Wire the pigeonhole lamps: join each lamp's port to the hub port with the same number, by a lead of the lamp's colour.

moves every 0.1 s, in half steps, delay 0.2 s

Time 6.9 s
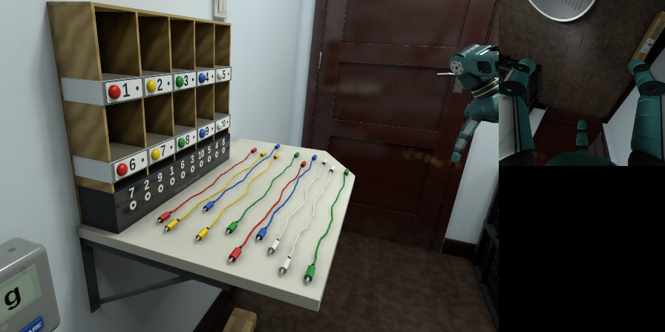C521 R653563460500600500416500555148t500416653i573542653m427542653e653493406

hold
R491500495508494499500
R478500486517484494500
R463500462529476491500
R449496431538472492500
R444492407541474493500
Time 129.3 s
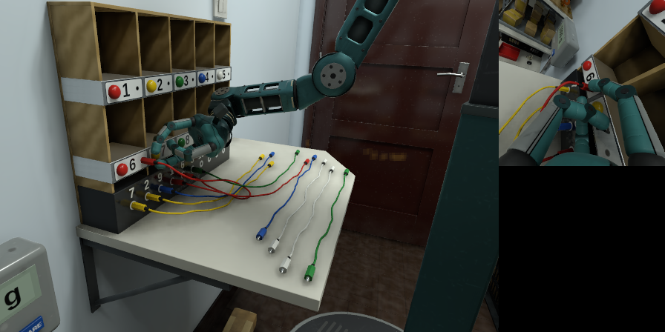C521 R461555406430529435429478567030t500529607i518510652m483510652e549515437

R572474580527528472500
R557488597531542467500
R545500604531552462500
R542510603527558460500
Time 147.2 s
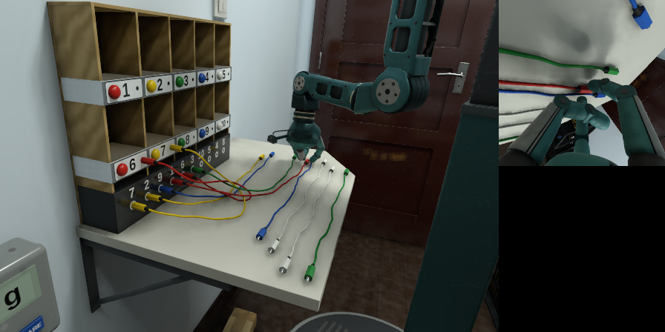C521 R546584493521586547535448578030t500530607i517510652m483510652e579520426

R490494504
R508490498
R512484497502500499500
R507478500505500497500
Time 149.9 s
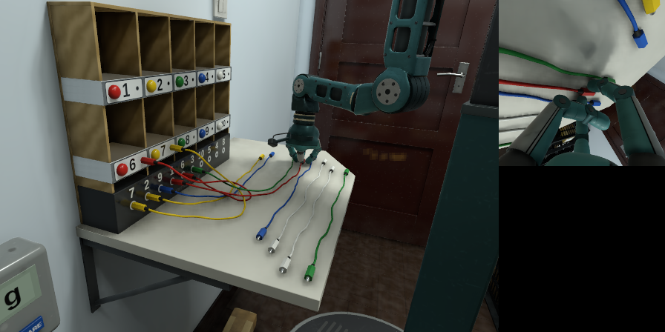C521 R544585493514585550523448582029t500530607i517510653m483510653e579520426

Ri501501499
Ri500500501
hold
R500498500
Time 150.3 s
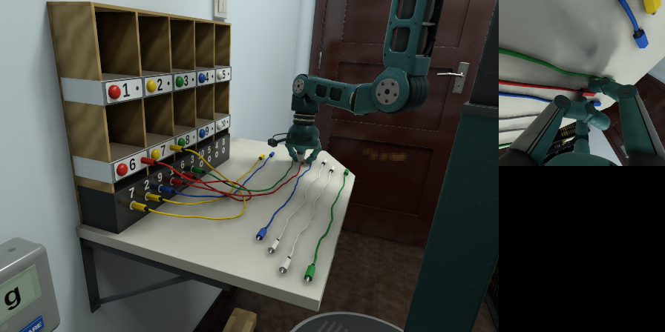C521 R544585493514586550523448583030t500530607i518510651m483510652e579520426

hold
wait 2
Ri492495500m509495500
Ri479488487m521488487
Ri478488486m521488486
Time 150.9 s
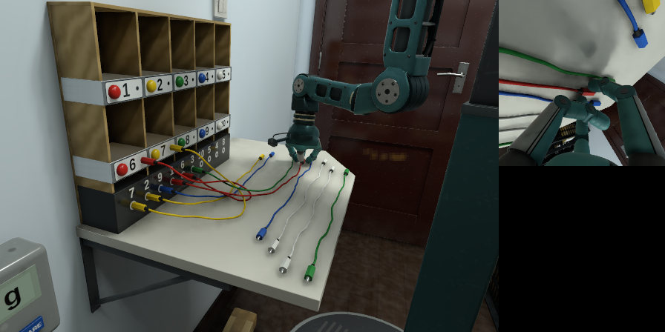C521 R544585493514586550523448583030t500530607i517510652m483510652e579520426

Ri479488485m521488485
Ri479488485m521488485
hold
hold
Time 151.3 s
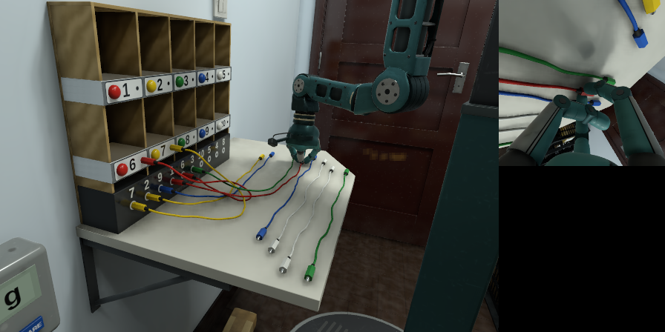C521 R544585493514586550523448583020t500530607i511506650m489506650e579520426

Rt500500499
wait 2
R500498500
R500494500
R500478500
R499464494499496498500
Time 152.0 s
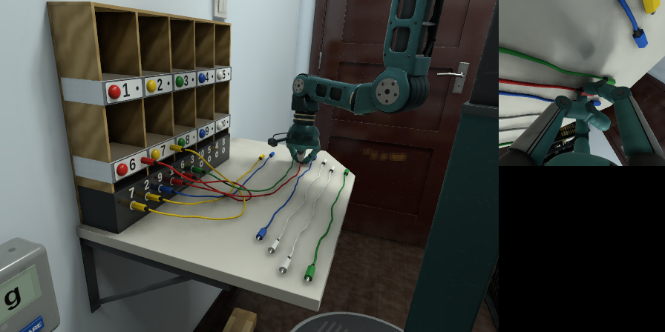C521 R544585493514586550523448583020t500530606i511506650m489506650e579520426

R492468456498478492500
R485480415494460487500
R484490390492444486500
R479494386491436489500
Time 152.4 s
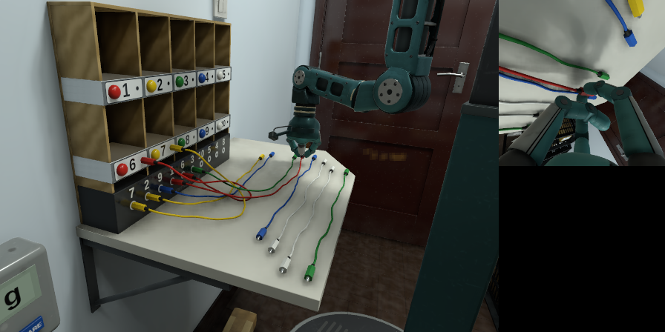C521 R543579489512586550516449584020t500530606i511506650m489506650e581520425

R466492394492430495500
R451488405492428502500
R437484412491428508500
R429476415491430515500
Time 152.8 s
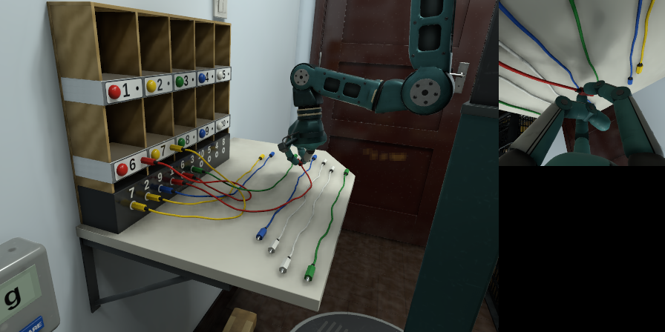C521 R537577465496588548472453584020t500530606i511506650m489506650e592519420

R428466413489434521500
R434458411489440523500
R443450411485444526500
R451444413483446527500
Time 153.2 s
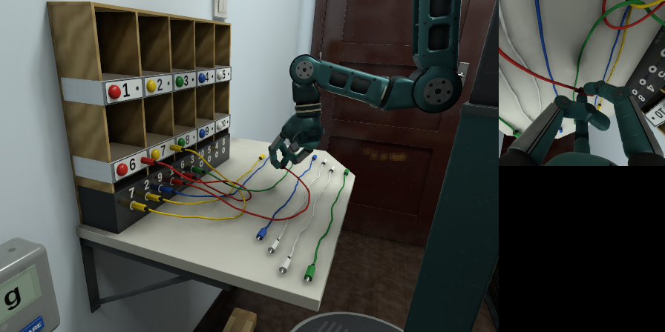C521 R522572446466588532438453562020t500530606i511506650m489506650e595519425

R461438414484448528500
R468432414483450529500
R476428414480456529500
R478424418476460529500
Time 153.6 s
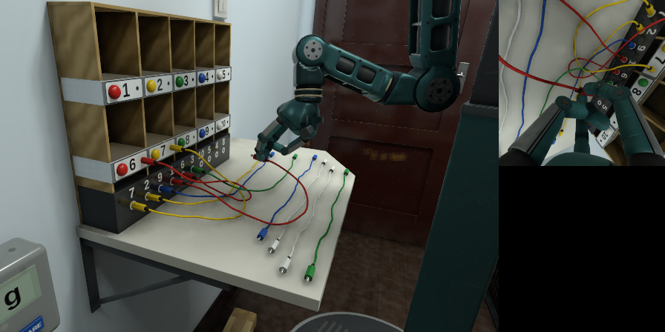C521 R511559426441581504427444539020t500530606i511506650m489506650e596519428

R474420422470466528500
R463418431465472526500
R442424447458484519500
R420432462452494510500
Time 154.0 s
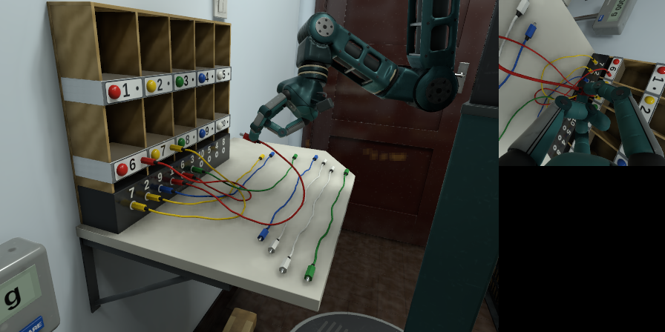C521 R505542407429564471430435528019t500530606i510506650m490506650e594519429

R400446482450504498500
R389460498449510486500
R389468510450512476500
R396472514452512471500
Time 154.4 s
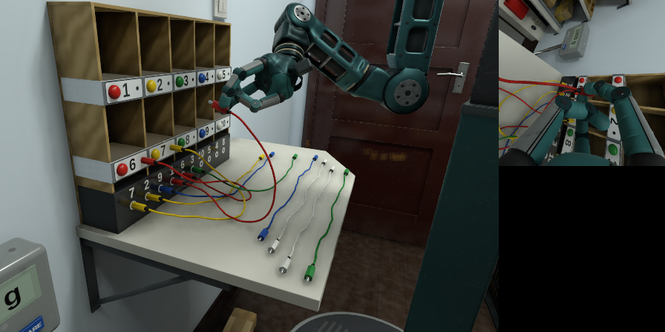C521 R488527397426544449433442546019t500530606i510506650m490506650e577521429

R417476513460510473500
R442480509473506479500
R473488505487504489500
hold
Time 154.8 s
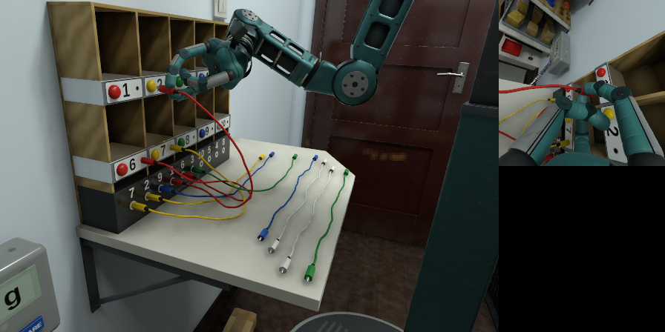C521 R466520399430539440430475566019t500530606i510506650m490506650e555517433

hold
hold
hold
R486512504500498500500
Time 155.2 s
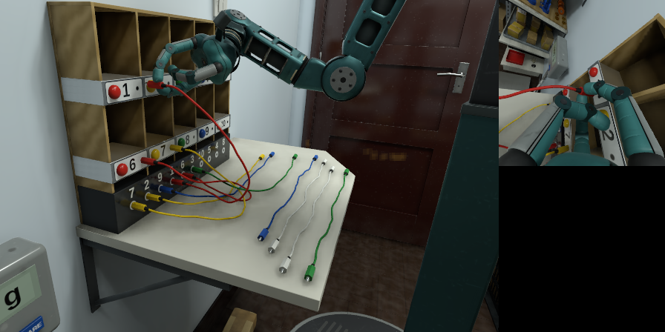C521 R463519400431539439430482569019t500530606i510506650m490506650e551516434

R475520508
R476514510
R484504508
R486500508
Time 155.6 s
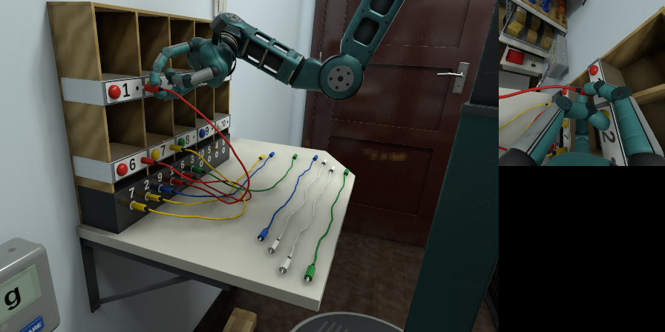C521 R460521401431538438429482568019t500530606i510506650m490506650e549515435

R488498507
R490500506
hold
R492500502
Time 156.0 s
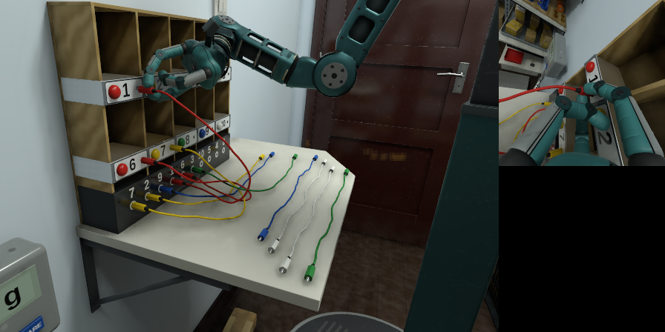C521 R457521402431538438429482568019t500530606i510506650m490506650e546514436

hold
hold
hold
hold
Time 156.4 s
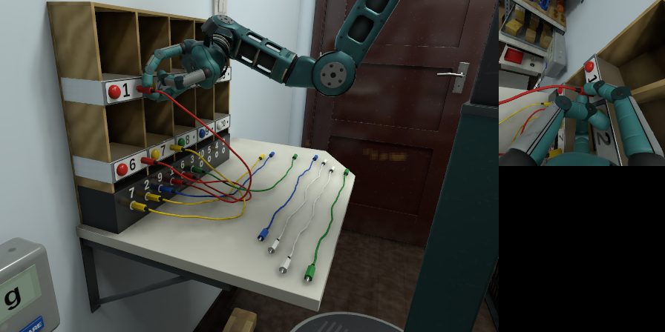C521 R457521402432539438429482568019t500530606i510506650m490506650e546514436

R491500505
R490500506
R489500509
R487498510
R486500508
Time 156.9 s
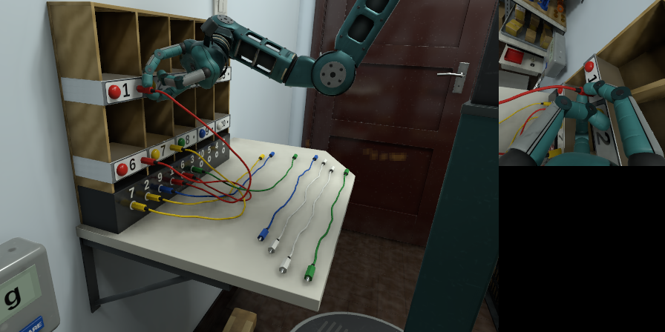C521 R457521402432539438429482568019t500530606i510506650m490506650e545514436

R485502507501502502500
Rt500500501
hold
hold
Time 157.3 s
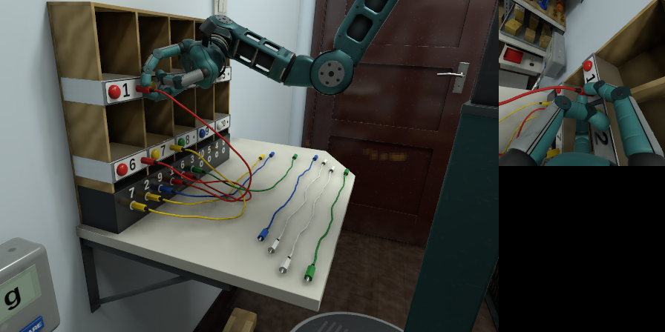C521 R456521403432538438429482568019t500530606i510506650m490506650e544513436

Rt500500499
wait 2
R490500506
R488500507
R485500507
R485502507
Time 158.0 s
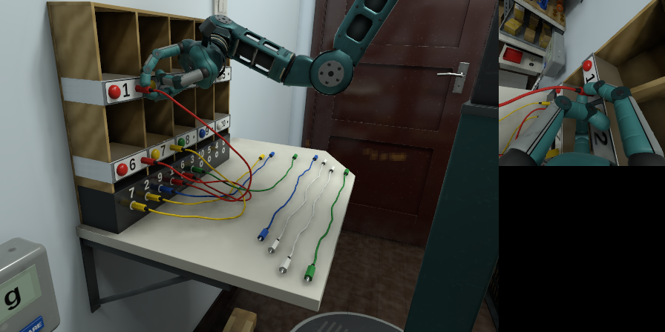C521 R456521403432538438428482567019t500530605i510506650m490506650e544513436

R487502506
R489502505
R497502502
R502502499
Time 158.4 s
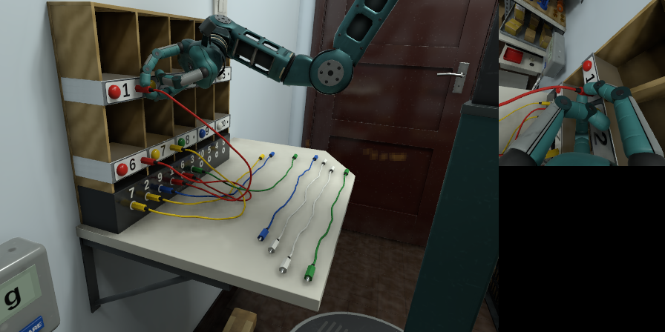C521 R456521403432538438428482567019t500530606i510506650m490506650e544513436

hold
hold
Rt500500501i496498496m504498496
Ri510506498m490506498
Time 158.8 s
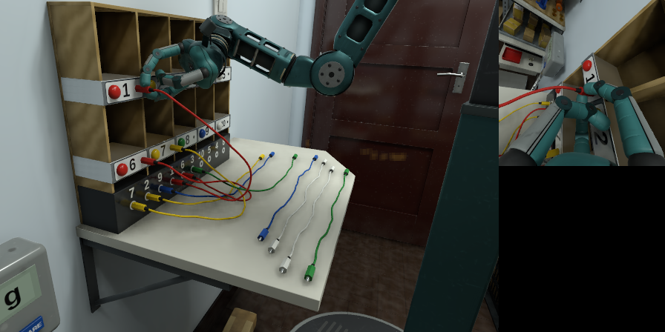C521 R456521403431538438429482568019t500530605i511506650m490506650e545514436

hold
R500500500i510506498m490506498
Ri506503502m494503502
Ri500500504m500500504
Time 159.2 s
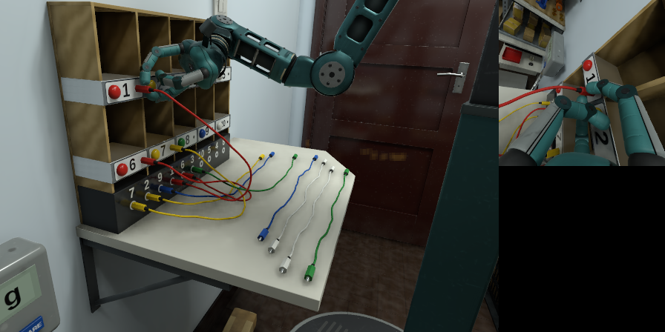C521 R456522403431538439429482568028t500530606i516509648m484509648e545514436

Ri496498504m503498504
Rt500500499m504498503
Ri497498501
hold
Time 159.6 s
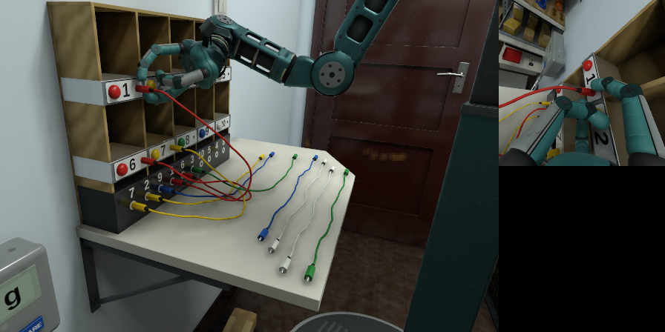C521 R456521403431538439429482568034t500530607i520512651m480512651e545514436

Rt500500501
hold
R504498502
R522492512
R542488526500502500500
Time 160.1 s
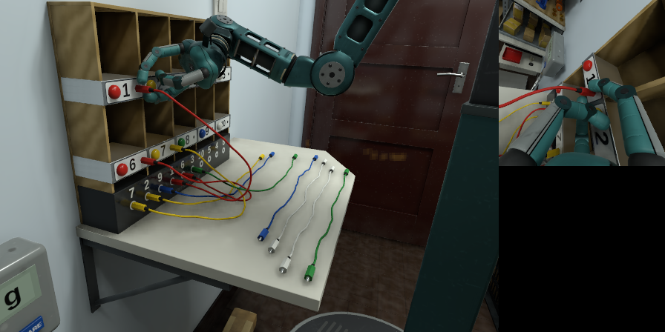C521 R456521403431538439429482568030t500530607i517510652m483510652e545514436

R564496547503512498500
R580508566509524495500
R589524572513534490500
R589536572516538483500
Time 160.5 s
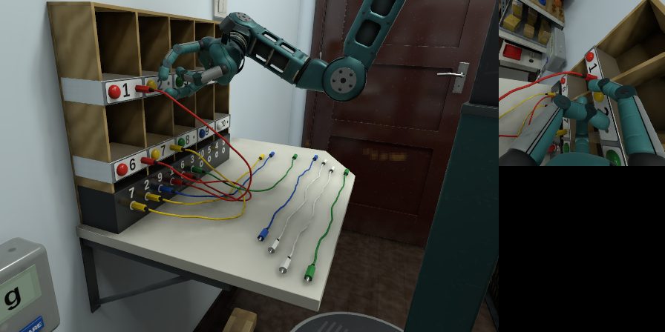C521 R466520411428540444433481572030t500530607i517510652m483510652e553516436

R579542576517544478500
R567546583518548475500
R557550589518548472500
R550554594518548468500
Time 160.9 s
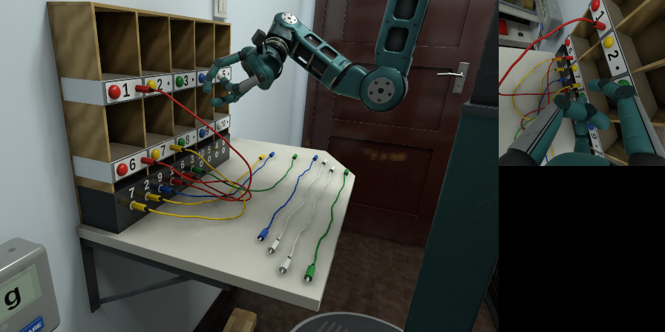C521 R485528428421555473455479587030t500530607i517510652m483510652e573520431

R544558595519548465500
R540560595519546465500
R535562596517542463500
R531562596517540463500
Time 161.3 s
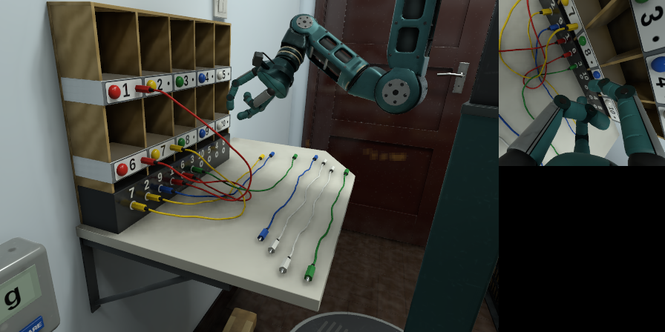C521 R496541449433574507482474595030t500530607i517510652m483510652e580520427

R526564596517540463500
R523566599517538463500
R522566597517536463500
R522566594517536463500
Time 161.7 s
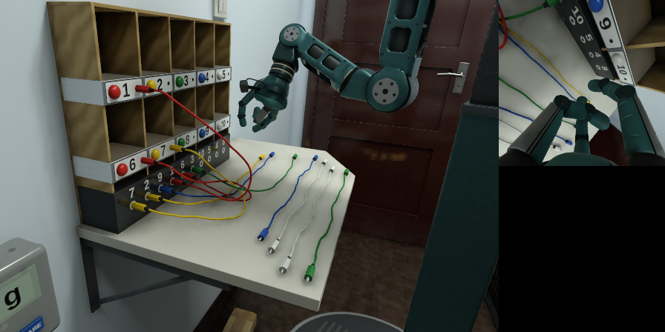C521 R503555471461586534503465593030t500530607i517510652m483510652e577520429

R523566591516532465500
R523562587517528466500
R518548571514520473500
R511532549510514482500
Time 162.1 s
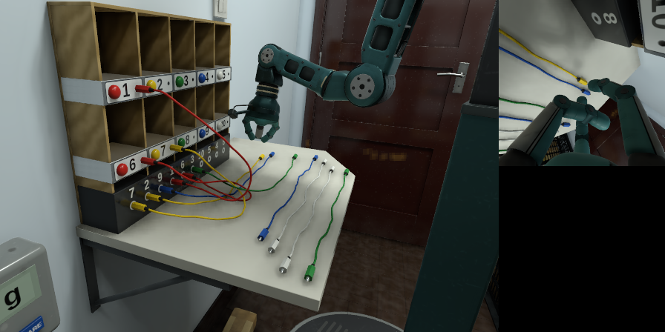C521 R509570492496587550514451586030t500530607i517510652m483510652e567519437

R506516525506508491500
R502506508
hold
hold
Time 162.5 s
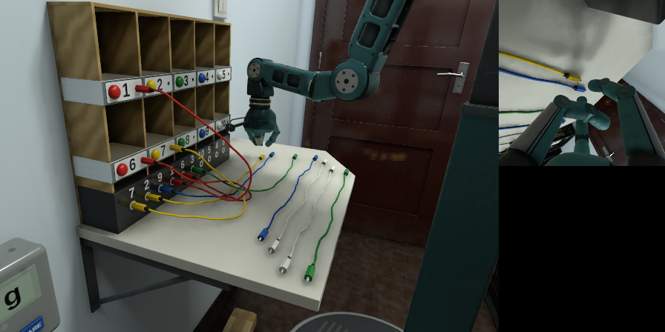C521 R512576502511583555516444581030t500530607i517510652m483510652e560518443

R498516492494494501500
R495534484489490502500
R497540488493492500500
R500538496497496499500
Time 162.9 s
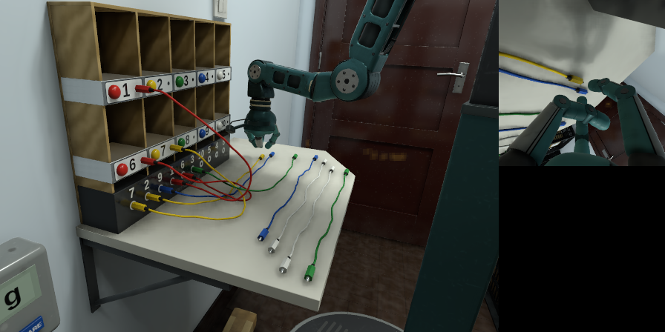C521 R512578500509584553514446583030t500530607i517510652m483510652e560518443

R499528498
R500516500
R500506500
hold
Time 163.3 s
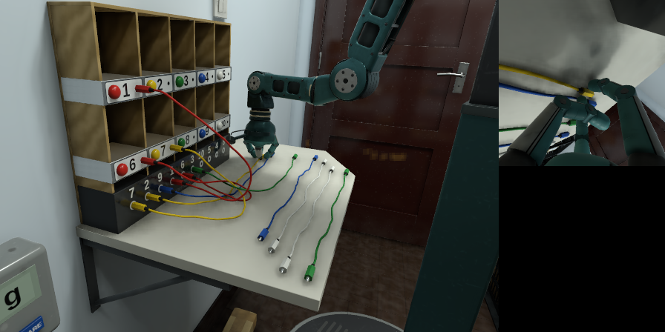C521 R512585499508585551511448585030t500530607i517510652m483510652e560517443

Ri500500501
Rm501499500
hold
R502502499i500500501
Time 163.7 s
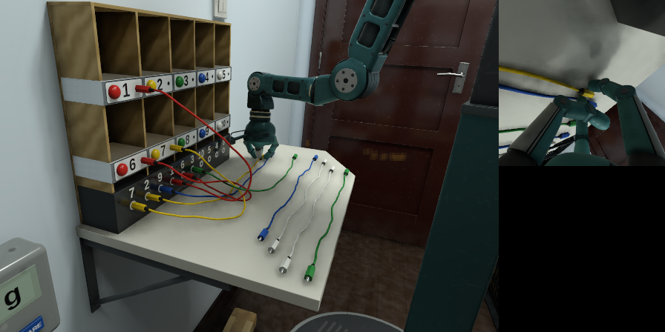C521 R512585499507585552511448585030t500530607i517510652m483510652e560517443

R502498499
Ri500500501
hold
Ri500500499m499500500
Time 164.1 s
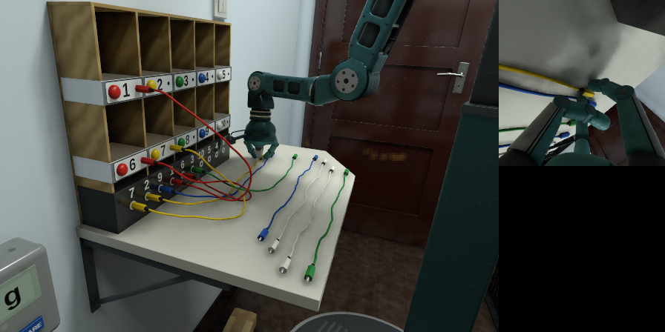C521 R512585499507585551511448585030t500530607i517510653m483510652e560517443

Ri500500498
Ri492495499m509495500
Ri478488487m522488487
Ri479488486m522488486
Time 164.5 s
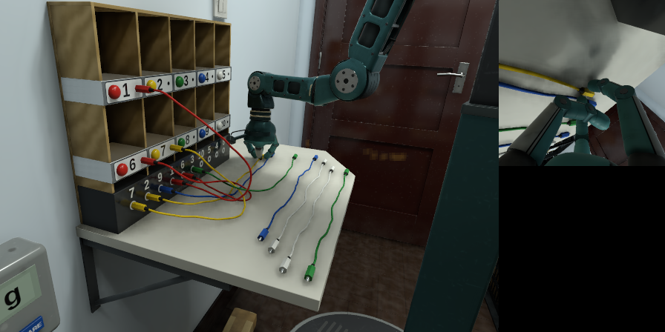C521 R512585499507586551511448585029t500530607i517510652m483510652e560517443

Ri479488485m521488485
Ri479488485m521488485
Ri480488485m521488485
hold
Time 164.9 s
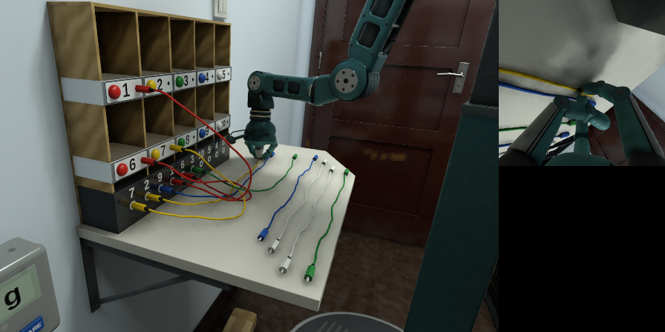C521 R512585499508586551511448585020t500530607i510506650m489506651e560517443

Rt500500499
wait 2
R500498500
R500494500
R500480500
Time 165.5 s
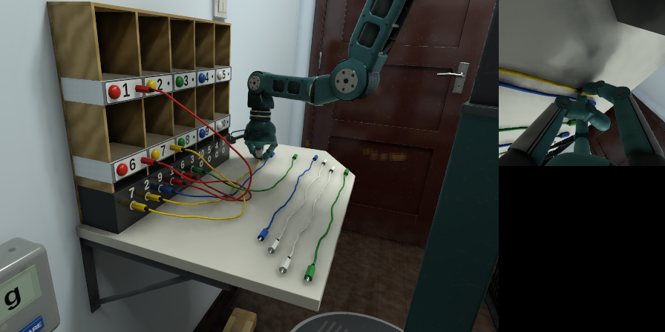C521 R512585499507586551511448585020t500530606i510506650m489506651e560517443

R503464493500498500500
R518466461499484498500
R539478422499470494500
R553488402496460490500
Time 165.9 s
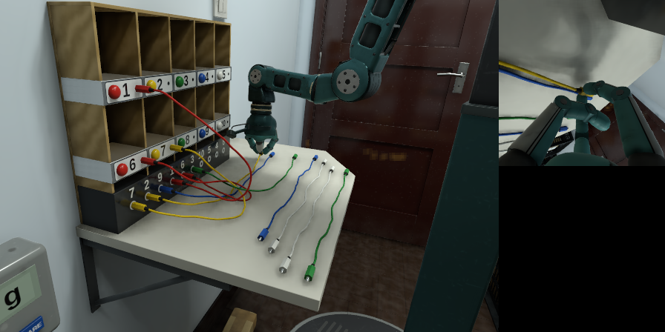C521 R512580498506586551510448585020t500530606i510506650m489506651e561518442

R557492394495454491500
R554494392492448495500
R542492392489442502500
R512480401487438510500
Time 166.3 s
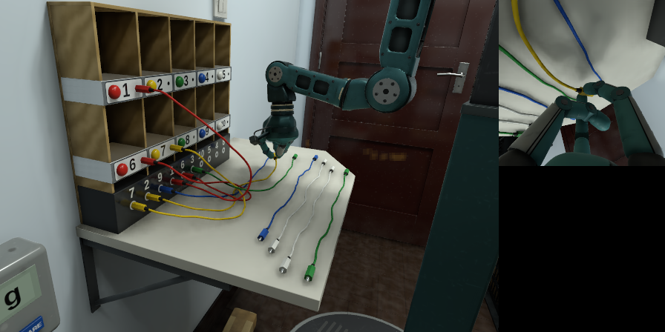C521 R523577476495587549480451585020t500530606i510506650m489506651e576520430

R482466410485436521500
R455452422486438530500
R439440434487446536500
R432428443486452539500
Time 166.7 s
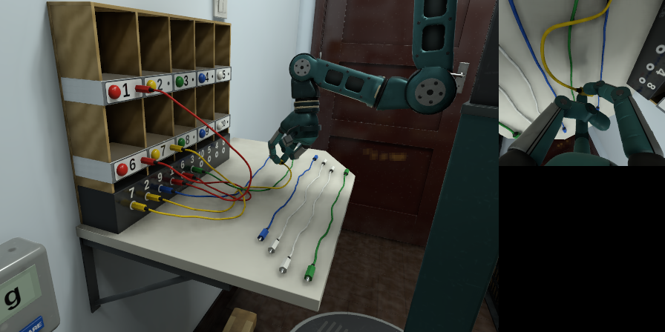C521 R523571454465588531447454571020t500530606i510506650m489506651e592519422

R435420448487458541500
R445412452490464541500
R457406453488468542500
R465404451487468543500
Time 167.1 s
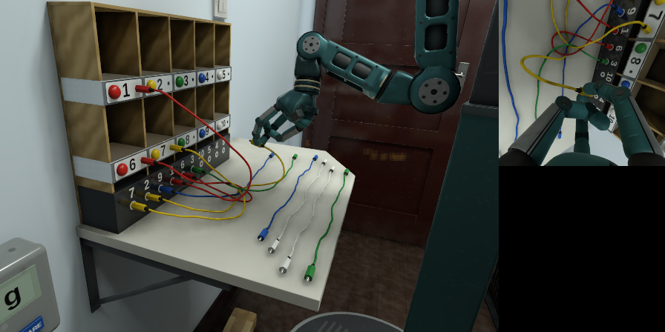C521 R508554441434575506440442556020t500530606i510506650m489506651e594519422

R471406445481470542500
R473418437466472537500
R469434434451474528500
R448458450438480514500
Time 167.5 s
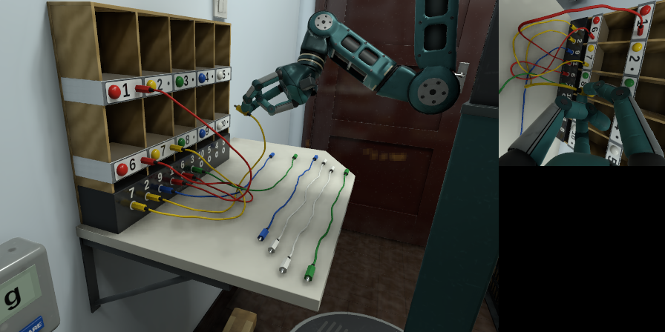C521 R500533428416550481448431551020t500530606i510506650m489506651e593519421

R426476475432486500500
R407482501433490487500
R399480519441490480500
R416478521454490479500
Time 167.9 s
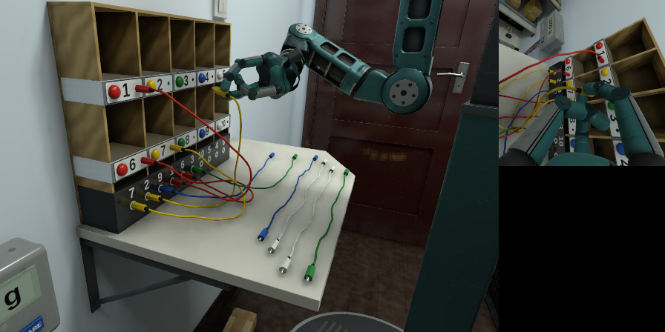C521 R488524419417528452444456571019t500530606i510506650m489506651e583520426

R443480514471492483500
R473488505485496491500
hold
hold
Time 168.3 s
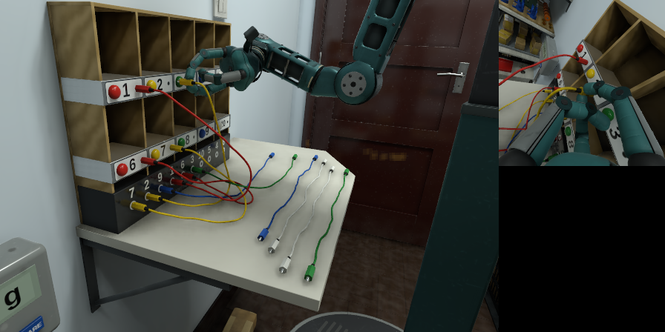C521 R471519422424523439436487575020t500530606i510506650m489506651e561518438

hold
hold
R484514508485500514500
R472526512473498526500
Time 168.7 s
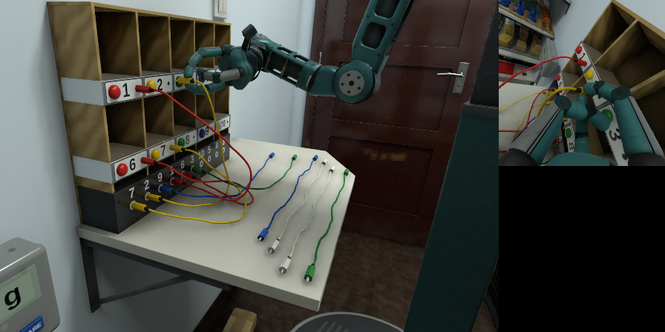C521 R472519422424522439436488576020t500530606i510506650m489506651e560518439

R475520513481500519500
R485506509
R486500508
R484498508500500500500
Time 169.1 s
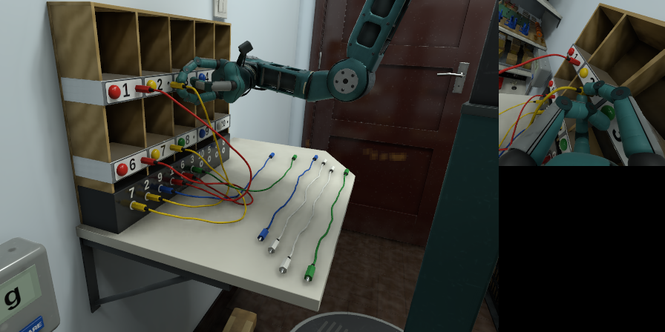C521 R467522424423505437437490577019t500530606i510506650m489506651e557517440

hold
hold
hold
R489500509
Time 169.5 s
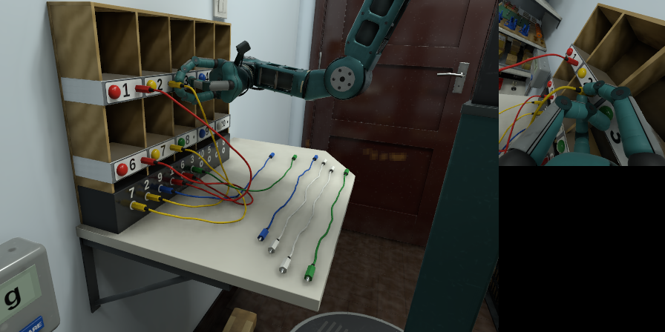C521 R466522424423504436436489576019t500530606i510506650m489506650e555516442

R487500513
R485500514
R484500512t500500501
R484500512
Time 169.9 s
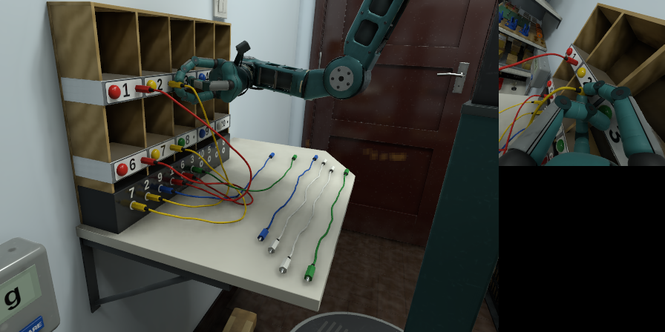C521 R466522425424504435435489576019t500530606i510506650m489506650e555516442

R483500510t500500499
Rt500500499
hold
Rt500500501
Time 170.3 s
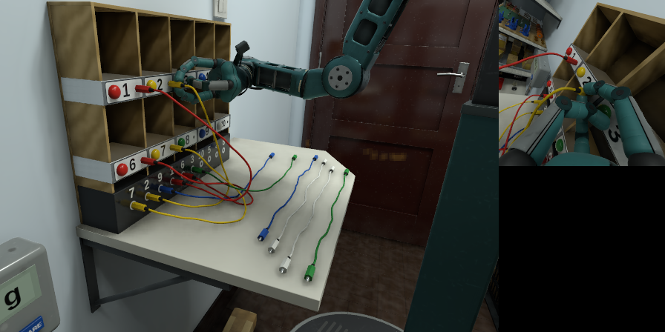C521 R466522425424505435435490575019t500530606i510506650m489506650e554516443

R484500508
hold
R487500510
R487500513
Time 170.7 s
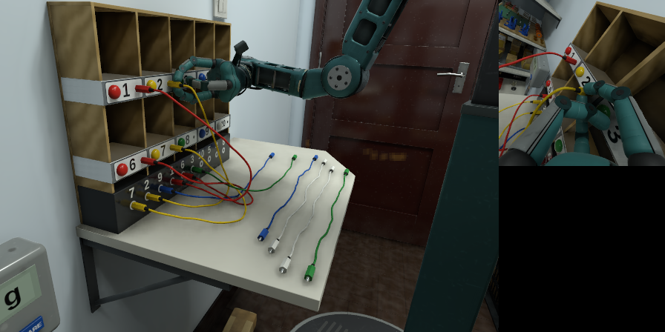C521 R465522425424505436435490576020t500530606i510506650m490506650e554516443

R486498511
R485498509
R482498509
R482500509
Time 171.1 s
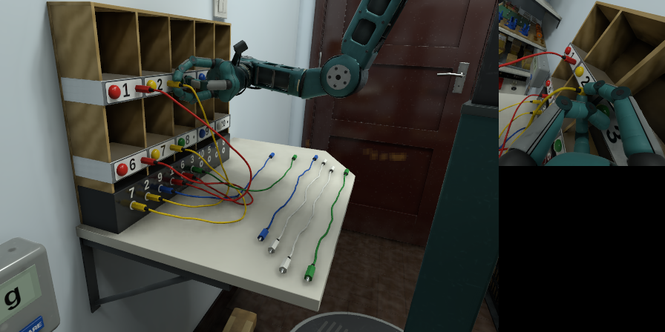C521 R465522426424505435435490575019t500530607i510506650m490506650e553516443

R479502508
R477502509
R477502512
hold
